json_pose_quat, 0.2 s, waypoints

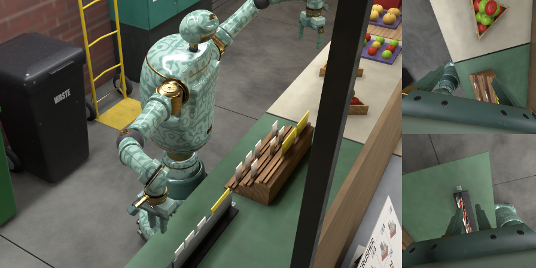R 271 -753 225, 0 0 -100, -98 18 0, 29. L 494 339 398, 0 0 -100, 78 -62 0, 110. Base. Camera 749 -1607 1297, -30 75 -60, 93 37 0
{"right": {"position": [0.271, -0.753, 0.225], "rotation": [0.002, -0.641, 0.768, 0.001], "gripper": 0.029}, "left": {"position": [0.494, 0.339, 0.398], "rotation": [0.001, 0.901, 0.434, 0.002], "gripper": 0.110}, "base": [0.000, 0.000, 0.000]}

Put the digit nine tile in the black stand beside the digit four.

{"right": {"position": [0.269, -0.755, 0.227], "rotation": [0.001, -0.641, 0.768, 0.001]}, "left": {"position": [0.494, 0.339, 0.397]}}
